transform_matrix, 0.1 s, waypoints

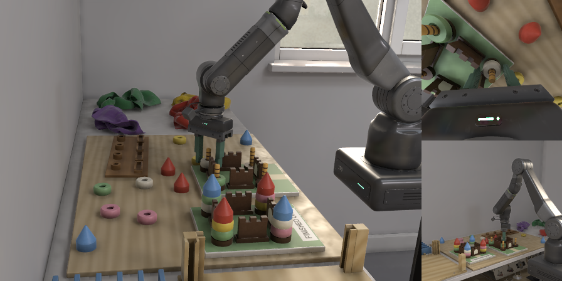R 553 -62 872, 0 0 -100, 71 -71 0, 52. Base. Camera 796 1190 1339, -18 -93 -31, -98 18 4
matrix: 0.706 0.708 -0.001 0.553 0.708 -0.706 0.000 -0.062 0.000 -0.001 -1.000 0.872; gripper: 0.052
base: 0.000 0.000 0.000

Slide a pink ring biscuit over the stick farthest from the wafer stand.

matrix: 0.707 0.708 0.000 0.554 0.708 -0.707 0.003 -0.062 0.002 -0.002 -1.000 0.881
